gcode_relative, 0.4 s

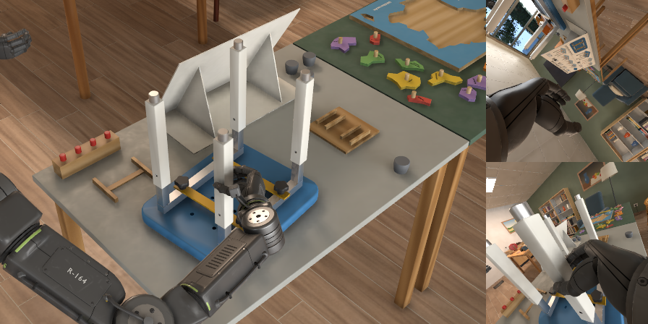R 504 -386 245, 15 93 -34, 99 -14 7, 30, tips 13 15 105, 18 58 106, 3 57 105, -11 56 103, -23 54 92. L 690 373 239, 99 14 3, -15 99 5, 43, tips 12 -11 105, 17 -67 105, 3 -67 105, -10 -67 102, -24 -69 92. Base. Camera -378 -938 1203, 65 38 -66, 51 -86 1

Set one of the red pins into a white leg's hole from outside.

T1 G91 G1 X0.0 Y0.0 Z0.0 A0.0 B0.0 C0.0 S43.8
T1 M100 (thumb) -1.1 -2.5 -0.7
T1 M100 (index) 0.0 7.8 -1.0
T1 M100 (middle) 0.0 7.8 0.0
T1 M100 (ring) 0.0 10.8 0.0
T1 M100 (little) 0.5 14.2 0.3
T2 G91 G1 X0.0 Y0.0 Z0.0 A0.0 B0.0 C0.0 S43.3
